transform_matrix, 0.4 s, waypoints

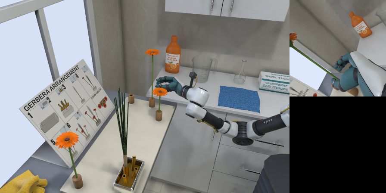R 610 -465 151, 99 -10 -13, -11 -99 -2, 28, tips 15 25 124, 24 67 126, 6 68 125, -10 41 66, -21 39 60. Base. Camera 623 532 759, 5 -82 -57, -100 -5 0
matrix: 0.128 -0.108 0.986 0.610 -0.035 -0.994 -0.104 -0.465 0.991 -0.021 -0.131 0.151; gripper: 0.028; thumb: 0.015 0.025 0.124; index: 0.024 0.067 0.126; middle: 0.006 0.068 0.125; ring: -0.010 0.041 0.066; little: -0.021 0.039 0.060
base: 0.000 0.000 0.000

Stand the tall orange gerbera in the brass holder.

matrix: 0.126 -0.108 0.986 0.634 -0.035 -0.994 -0.104 -0.468 0.991 -0.021 -0.129 0.148; gripper: 0.014; thumb: 0.015 0.032 0.123; index: 0.024 0.062 0.125; middle: 0.006 0.063 0.125; ring: -0.010 0.041 0.065; little: -0.021 0.039 0.059
